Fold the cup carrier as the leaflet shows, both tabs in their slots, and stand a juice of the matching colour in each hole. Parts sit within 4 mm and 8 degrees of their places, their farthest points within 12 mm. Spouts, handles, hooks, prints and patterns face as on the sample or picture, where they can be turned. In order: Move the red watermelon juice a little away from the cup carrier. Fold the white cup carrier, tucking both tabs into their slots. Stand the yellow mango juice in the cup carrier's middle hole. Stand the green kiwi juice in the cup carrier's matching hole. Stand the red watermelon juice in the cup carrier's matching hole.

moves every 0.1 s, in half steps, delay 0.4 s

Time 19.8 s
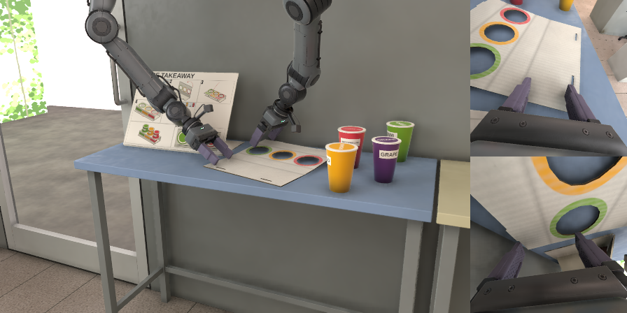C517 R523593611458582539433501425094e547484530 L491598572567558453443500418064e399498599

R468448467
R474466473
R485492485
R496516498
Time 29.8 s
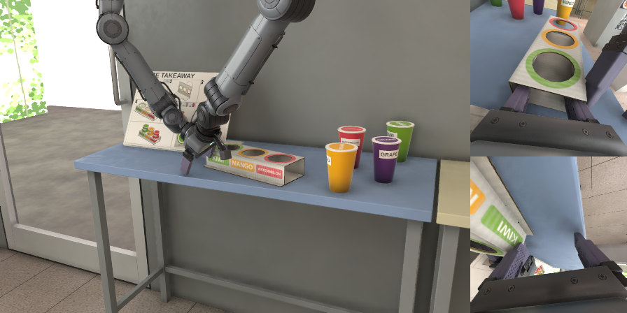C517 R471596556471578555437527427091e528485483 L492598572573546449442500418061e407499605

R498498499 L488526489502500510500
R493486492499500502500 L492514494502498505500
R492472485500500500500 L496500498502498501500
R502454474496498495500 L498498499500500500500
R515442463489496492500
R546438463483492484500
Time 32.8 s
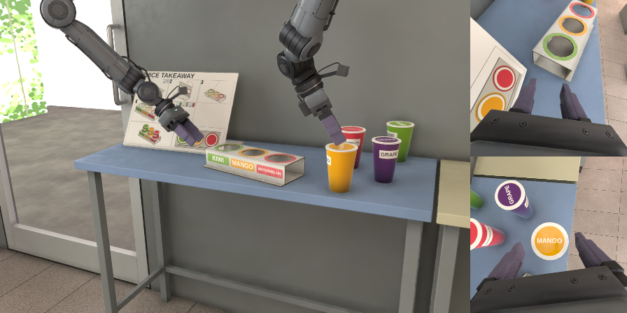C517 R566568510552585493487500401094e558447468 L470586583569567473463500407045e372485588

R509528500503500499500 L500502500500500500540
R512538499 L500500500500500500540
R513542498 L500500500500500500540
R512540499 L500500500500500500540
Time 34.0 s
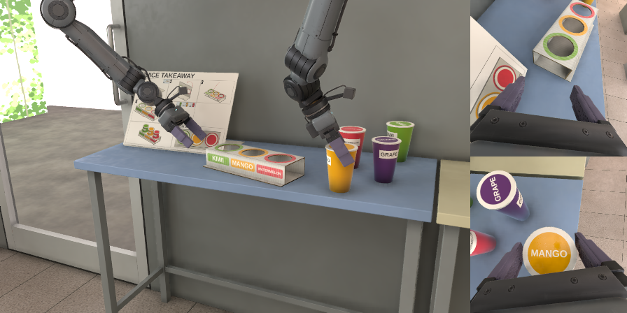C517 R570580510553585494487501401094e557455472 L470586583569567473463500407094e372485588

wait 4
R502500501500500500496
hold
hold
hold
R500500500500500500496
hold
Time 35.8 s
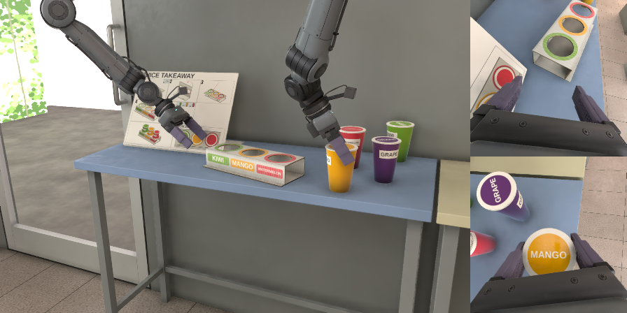C517 R571580510553585493487501401080e557455472 L470586583569567473463500407094e372485588

R493458505500496500500
R479440518500490500500
R465440532500480500500
R455454539500472500500
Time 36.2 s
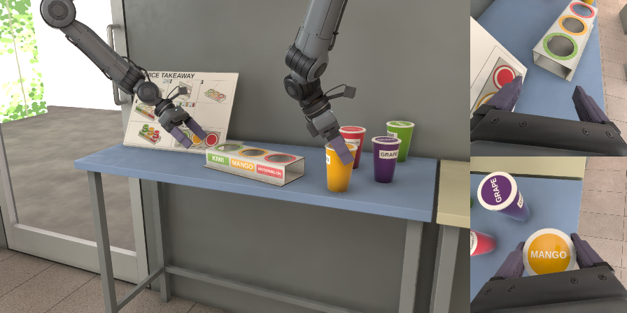C517 R571579510553585493487501401080e557455472 L470586583569567473463500407094e372485588

R450464544500466500500
R446470546500466500500
R446478546500466500500
R445484548500464500500
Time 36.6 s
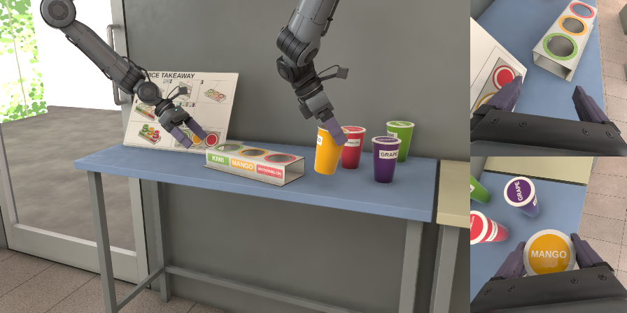C517 R565567515553585499498500400079e559449469 L470586583569567473463500407094e372485588

R443488549500464500500
R440492550500466500500
R440496550500466500500
R441498548500466500500
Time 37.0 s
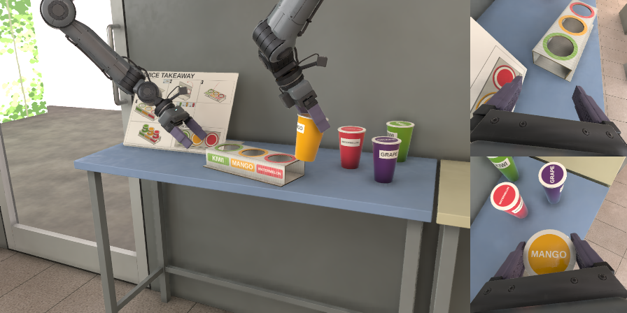C517 R553562525551585513524500403079e558452470 L470586583569567473463500407094e372485588

R441498548500466500500e493530521
R441498548500466500500e494528524
R441498548502464501500
R439498547502464501500
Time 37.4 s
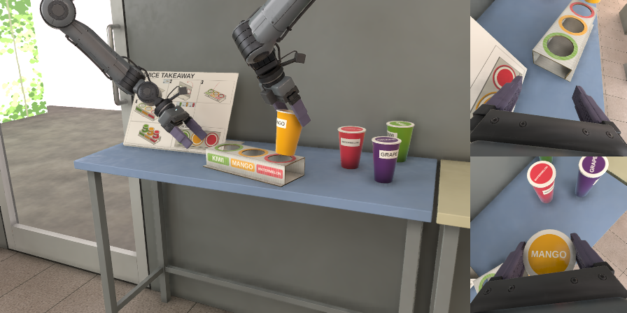C517 R539561538545585527552500415079e554461475 L470586583569567473463500407094e372485588

R442498546500466500500
R444498543500470500500
R456500533499476502500
R471504521499482502500
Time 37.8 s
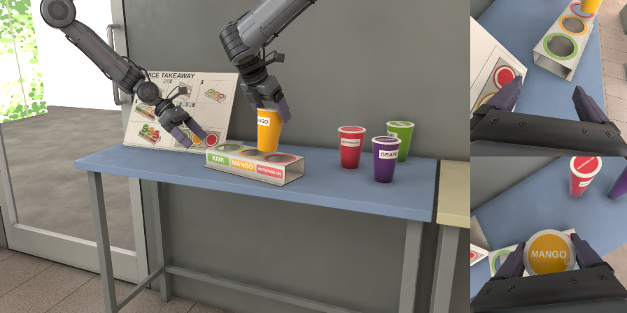C517 R527561547538584538571500429079e553466478 L470586583569567473463500407094e372485588

R485504510500490500500
R494500503500496500500
hold
hold
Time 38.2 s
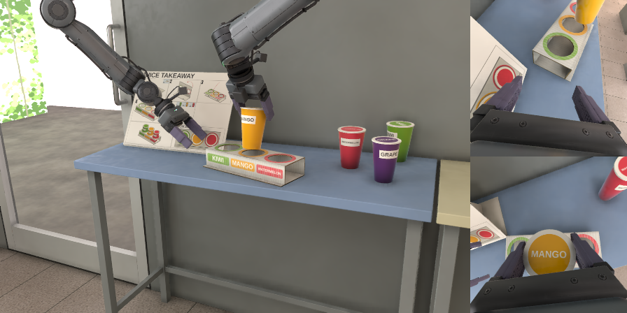C517 R516561556529585545584500446079e551470483 L470586583569567473463500407094e372485588

hold
hold
R502498501504500497500
R504500502507500495500
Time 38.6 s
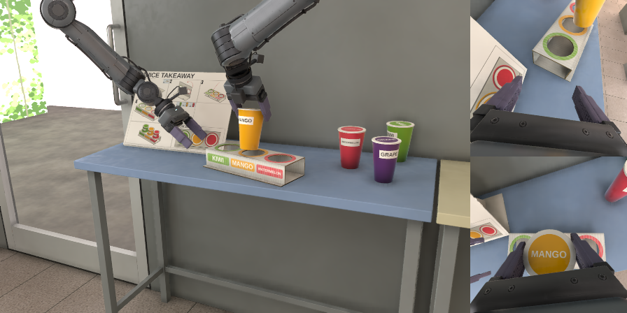C517 R515562557527585546586500448079e551471483 L470586583569567473463500407094e372485588

R502502501510500494500
R502502501513500493500
R502502501514500491500e487514507
R503504504513502493500
R503520504507502495500
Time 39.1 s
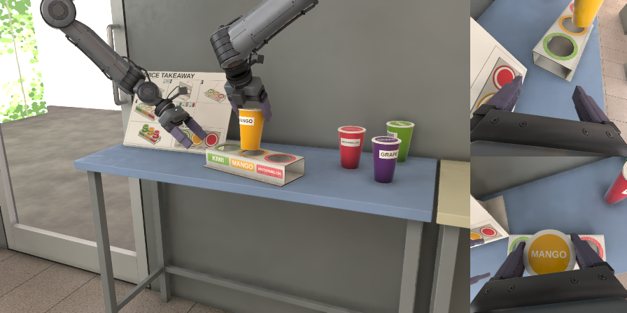C517 R515562557529583548586500448079e550472484 L470586583569567473463500407094e372485588

R501538498504500497500
R499546497
R501546498
R500534500
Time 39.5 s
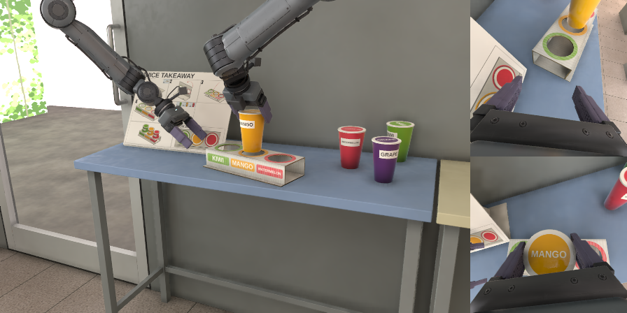C517 R516564558534575556585500448079e547476485 L470586583569567473463500407094e372485588

R500522500
R499516497
R501512498
hold
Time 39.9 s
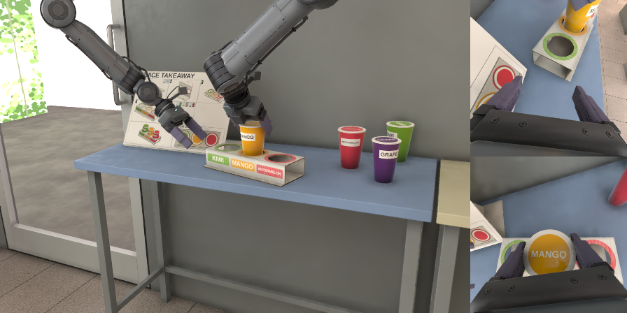C517 R516573558535574558585500448079e544479487 L470586583569567473463500407094e372485588

hold
hold
R500504500500500500515
hold
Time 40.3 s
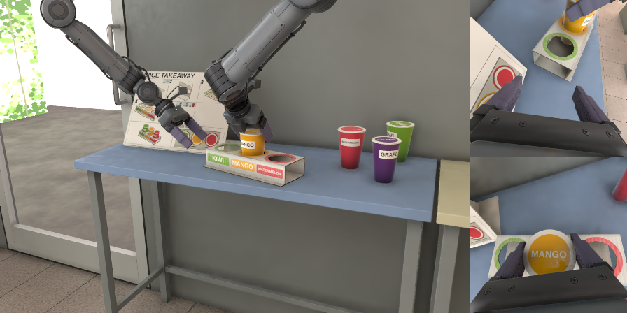C517 R516578558535574557585500448079e543480488 L470586583569567473463500407094e372485588

hold
R501502503
hold
hold
R498492499
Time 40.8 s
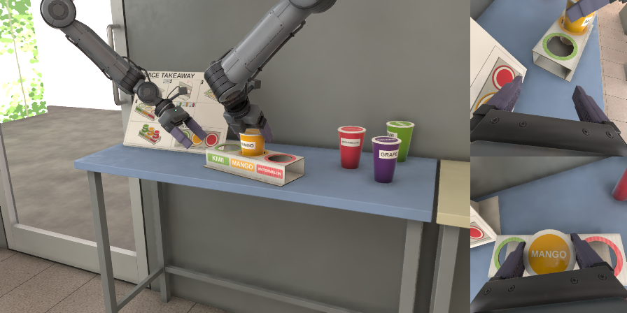C517 R516578557535574557585501448079e542480488 L470586583569567473463500407094e372485588

R499476497
R499452493
R502426488e525470477
R525428491
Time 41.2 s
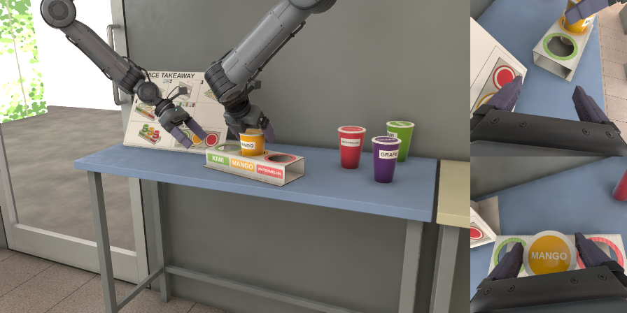C517 R516578558535574557585500448094e542481488 L470586583569567473463500407094e372485588

R567452501500498500500
R598478511499496502500
R610492515
R607500515497498501500
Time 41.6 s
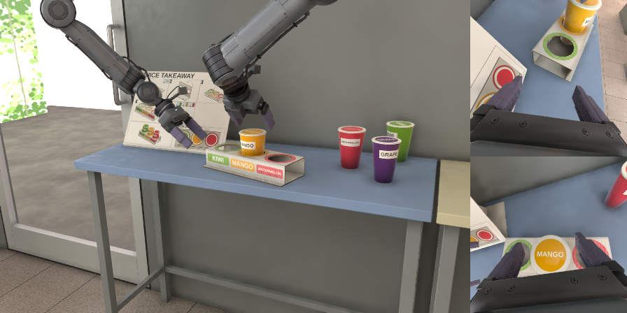C517 R516566556534575557585501448094e546476485 L470586583569567473463500407094e372485588

R607502515497496501500
R610502515
R611502513497498501500
R608502514496496503500e527458505
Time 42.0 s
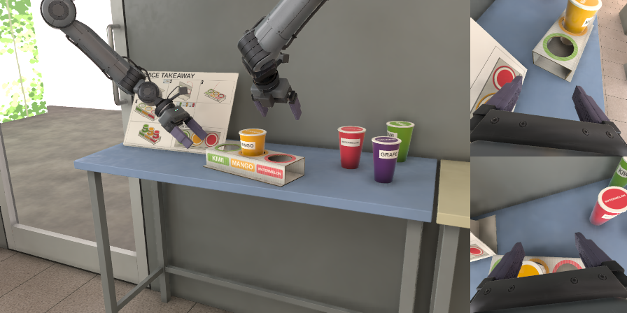C517 R537561558533575557586501449094e558463481 L471586583569567473463500407094e372485588

R609500516
R607502515497498501500
R606502513497498501500
R608500514497496501500
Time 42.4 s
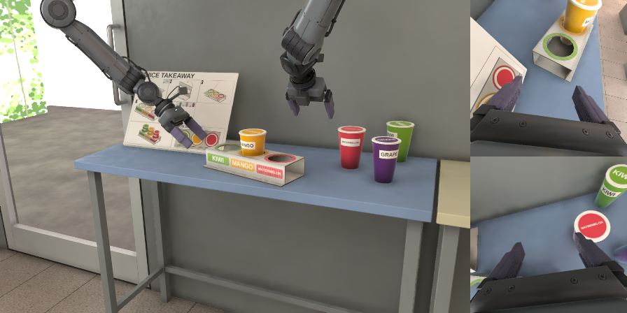C517 R562562561531576557587500451094e564451479 L470586583569567473463500407094e372485588

R609500516497496501500
R609502516497498501500
R607504515497498501500
R603508515497498501500
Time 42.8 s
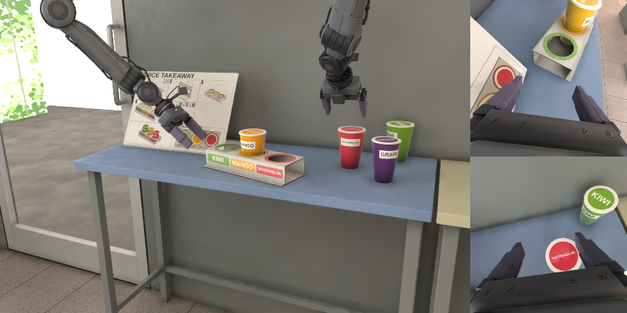C517 R586562564529577556588500453094e569446482 L470586583569567473463500407094e372485588

R595518512497498501500
R579522510
R551520506498498499500
R528514503
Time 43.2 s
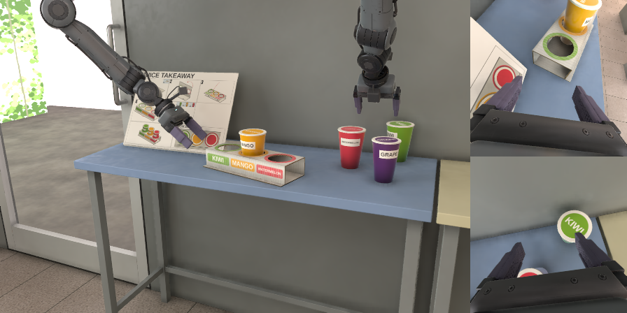C517 R610563568527579555589500455094e572446488 L470586583569567473463500407094e372485588

hold
R503502499
hold
hold
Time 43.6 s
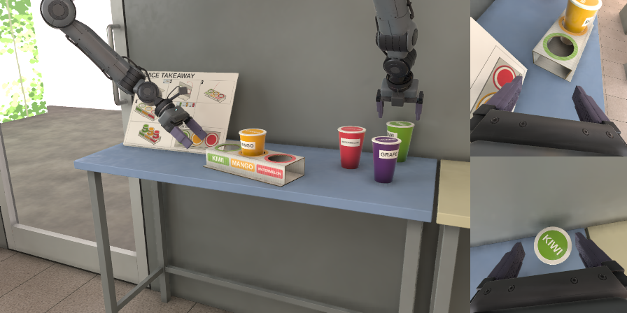C517 R625567570526579555590500457094e573451498 L470586583569567473463500407094e372485588

R501514503499500502500
R503528506
R503538511
R505542512
R505538512
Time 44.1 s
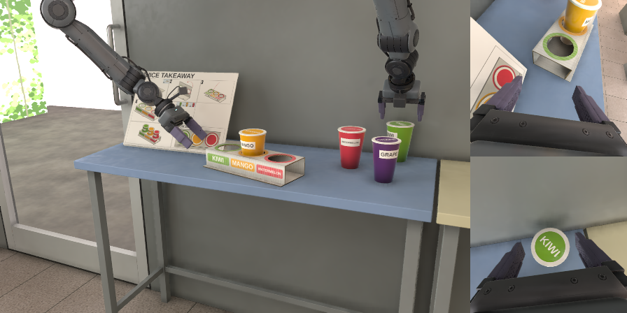C517 R626568570526579555590500457094e573452499 L470586583569567473463500407094e372485588

R505530512
R503518506
hold
hold
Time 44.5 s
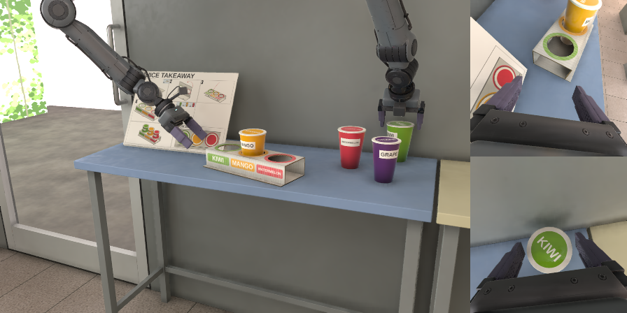C517 R627575572525580555590501457094e571459507 L470586583569567473463500407094e372485588

hold
R500500500500500500496
hold
hold
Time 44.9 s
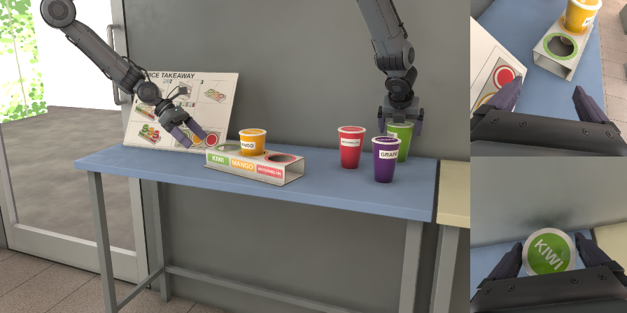C517 R627580573526580555590500457094e569463511 L470586583569567473463500407094e372485588

hold
R499500502500500500496
hold
R500500500500500500496
hold
R500500500500500500496
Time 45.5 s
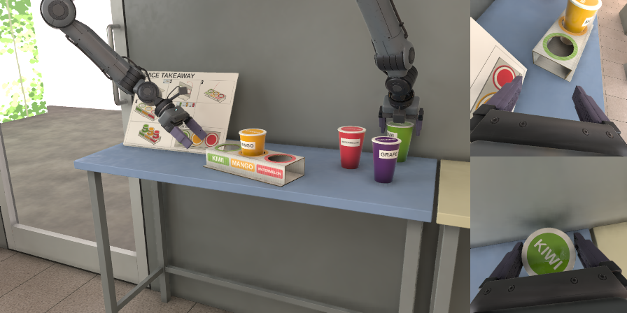C517 R627580573526580554590500457086e569463511 L470586583569567473463500407094e372485588

hold
R500500500500500500496
hold
R500496500
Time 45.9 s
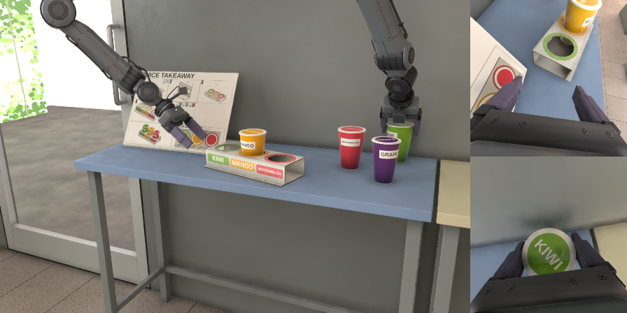C517 R627580573526580554590500457082e569463511 L470586583569567473463500407094e372485588

R500484500
R498464499
R489436499500498500500e530438450
R469414499500494500500
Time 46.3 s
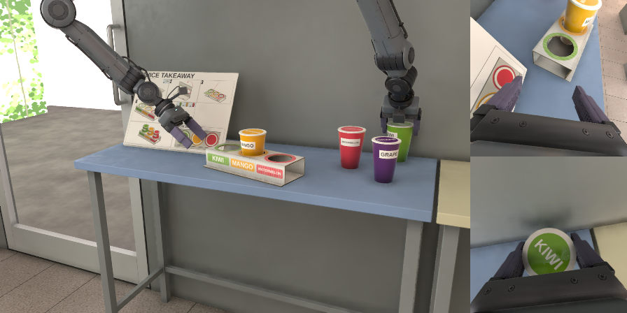C517 R627580573526580554590500457080e569463511 L470586583569567473463500407094e372485588

R448410500500488500500
R435414500502486501500
R425418501502486501500
R420424501500484500500
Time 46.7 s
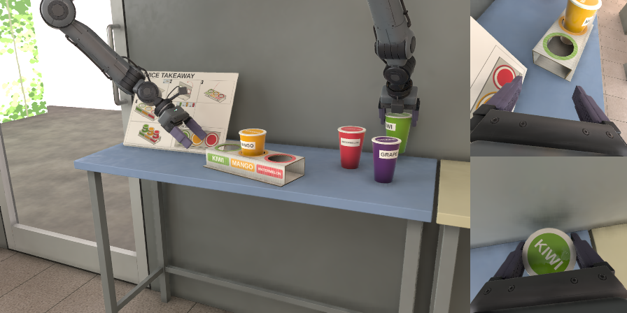C517 R625570573525580554591500458080e572456505 L470586583569567473463500407094e372485588

R410442503500484500500
R400462502502486501500
R391480501502486501500
R391492501502484501500
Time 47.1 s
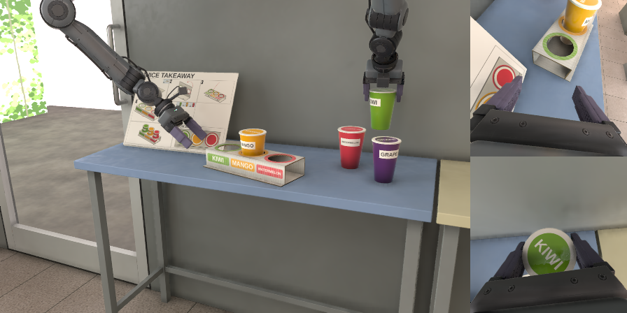C517 R607550573519580557595500468080e574438486 L470586583569567473463500407094e372486588

R391494501502484501500
R392496500500486500500
R392496500500486500500
R390496499499486502500
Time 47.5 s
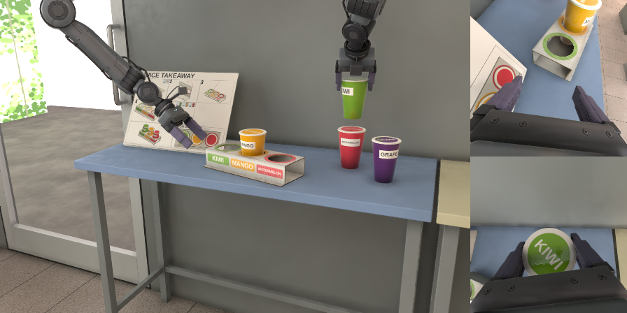C517 R584545573513580559598500479080e572435480 L470586583569567473463500407094e372486588

R390496499499486502500e499512506
R392496500502486501500
R392496500502484501500
R389498496500484500500
